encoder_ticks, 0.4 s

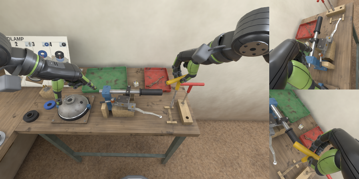R joints 100 59 -76 127 81 -77 45, 420 -163 1064, 1 1 -100, 90 43 2, 9, tips 17 40 122, 23 64 124, 4 64 123, -10 40 67, -22 39 60. L joints 78 70 -56 128 98 -73 3, 373 193 1037, 1 0 -100, -57 82 -1, 72, tips 15 12 123, 16 -106 124, 7 -43 75, -10 -40 66, -22 -39 59. Torso joints 385. Base. Head 0 47. Camera 102 0 1353, 68 0 -73, 0 -100 0
3185,2722,1183,3489,2975,1170,2556,9,17,40,122,23,64,124,4,64,123,-10,40,67,-22,39,60,2931,2844,1414,3505,3168,1218,2083,72,15,12,123,16,-106,124,7,-43,75,-10,-40,66,-22,-39,59,385,0,0,2048,2049,2584

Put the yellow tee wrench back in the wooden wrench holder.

3187,2803,1140,3549,2888,1120,2712,0,18,54,116,22,56,122,5,57,120,-10,40,67,-21,39,60,2931,2843,1414,3505,3168,1218,2083,72,15,12,123,16,-105,124,7,-43,75,-10,-40,66,-21,-39,59,385,0,0,2048,2049,2584
